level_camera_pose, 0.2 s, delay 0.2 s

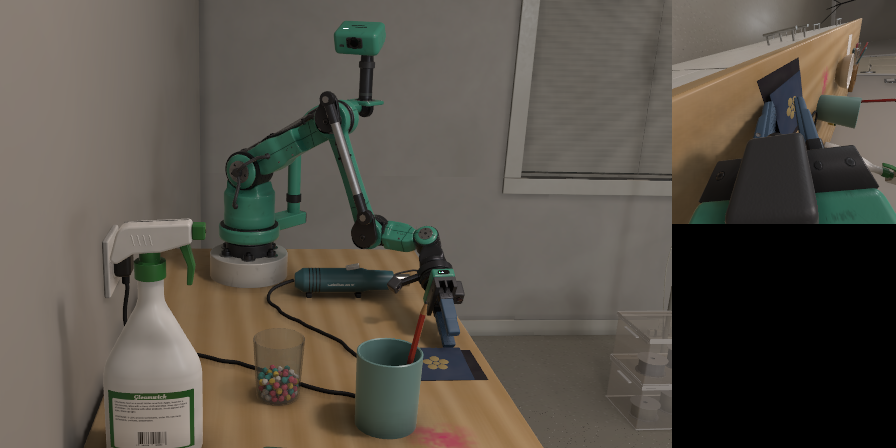R 189 461 1043, 13 54 -83, 6 -84 -54, 22. Camera 489, 1 27 96, 100 -4 0
R547615511513554417506416446022

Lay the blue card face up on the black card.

R547605517513554417506416446051
